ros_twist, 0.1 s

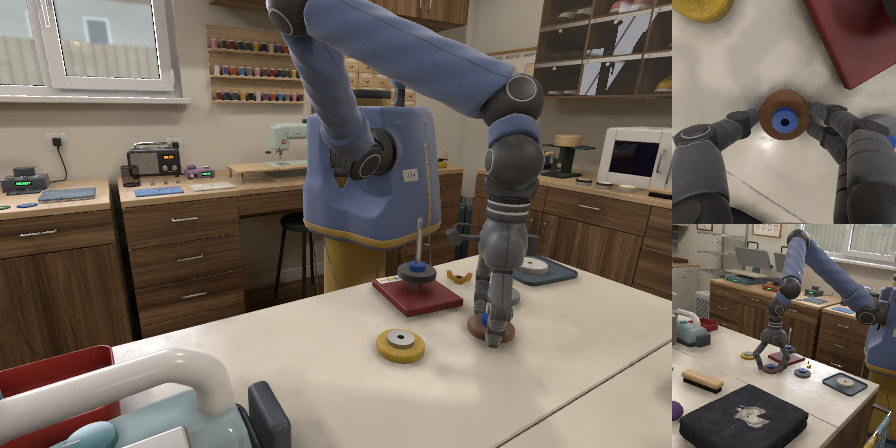R 690 -561 904, 0 0 -100, -49 87 0, 62, tips 0 -43 176, 15 41 178, -15 42 178. Base. Camera 920 -1145 1242, -69 67 -29, 69 72 1

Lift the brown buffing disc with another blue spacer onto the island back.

twist: {linear: {x: 0.000, y: 0.000, z: 0.000}, angular: {x: 0.00, y: 0.00, z: 0.00}}
gripper: {position: 0.068}
thumb: {thumb_x: 0.000, thumb_y: -0.037, thumb_z: 0.003}
index: {index_x: 0.000, index_y: 0.029, index_z: 0.002}
middle: {middle_x: 0.000, middle_y: 0.029, middle_z: 0.002}
cmd_vel: {linear: {x: 0.000, y: 0.000}, angular: {z: 0.00}}
